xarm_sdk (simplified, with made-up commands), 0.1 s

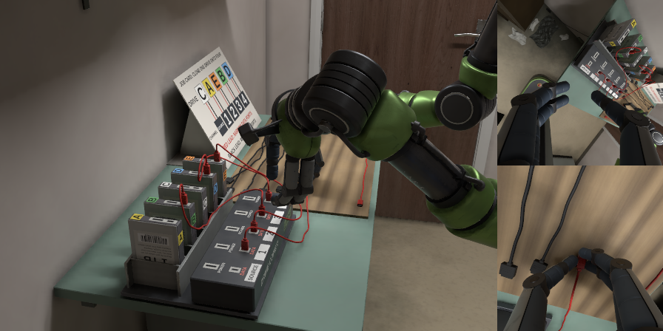R 527 -388 34, -2 -6 -100, -86 -51 5, 5, tips 0 -12 146, 12 7 147, -12 13 147. L 467 223 323, 27 -27 -92, 52 -77 37, 32, tips 0 25 146, 12 -24 146, -12 -24 146. Base. Camera 318 923 690, 24 -87 -43, -97 -26 -2
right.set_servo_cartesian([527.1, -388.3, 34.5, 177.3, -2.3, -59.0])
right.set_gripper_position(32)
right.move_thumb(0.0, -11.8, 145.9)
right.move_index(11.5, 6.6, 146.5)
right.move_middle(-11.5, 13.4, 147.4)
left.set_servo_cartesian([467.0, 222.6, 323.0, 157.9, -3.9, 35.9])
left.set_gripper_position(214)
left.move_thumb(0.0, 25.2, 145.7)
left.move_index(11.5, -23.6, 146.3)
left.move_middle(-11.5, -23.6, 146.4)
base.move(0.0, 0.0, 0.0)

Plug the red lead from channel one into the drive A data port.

right.set_servo_cartesian([527.3, -388.1, 53.6, 177.4, -2.3, -59.0])
right.set_gripper_position(0)
right.move_thumb(0.0, -9.2, 143.9)
right.move_index(11.5, 9.5, 145.4)
right.move_middle(-11.5, 8.3, 143.3)
left.set_servo_cartesian([466.5, 222.8, 323.0, 157.9, -3.9, 36.0])
left.move_thumb(0.0, 25.0, 145.9)
left.move_index(11.5, -24.0, 146.4)
left.move_middle(-11.5, -23.9, 146.1)
base.move(0.0, -0.1, 0.0)
